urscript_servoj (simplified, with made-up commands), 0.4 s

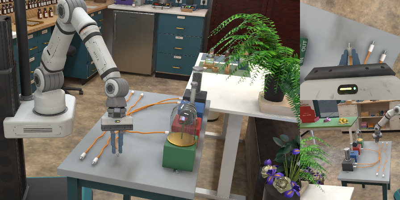R joints 55 28 107 -19 31 47, 357 -487 44, 1 -31 -95, -100 -6 0, 12. Torso joints 362. Camera 290 -1605 687, 14 92 -37, 99 -13 6
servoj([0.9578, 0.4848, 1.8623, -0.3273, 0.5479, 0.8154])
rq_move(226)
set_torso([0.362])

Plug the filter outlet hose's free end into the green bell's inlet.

servoj([0.9441, 0.4751, 1.8451, -0.0225, 0.5102, 0.0618])
rq_move(254)
